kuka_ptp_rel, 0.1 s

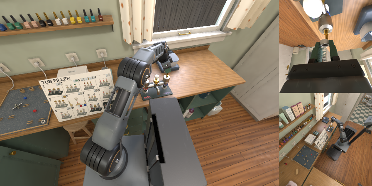R joints 121 50 59 -23 59 -114, -319 -514 213, -41 -2 -91, 7 -100 0, 23. Torso joints 579. Base. Head -95 52. Camera -67 91 739, -5 -61 -79, -100 9 0

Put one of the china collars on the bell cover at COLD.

PTP_REL {A1 0.26, A2 1.38, A3 -2.02, A4 -0.30, A5 0.46, A6 0.04}
GRIP(0.3)
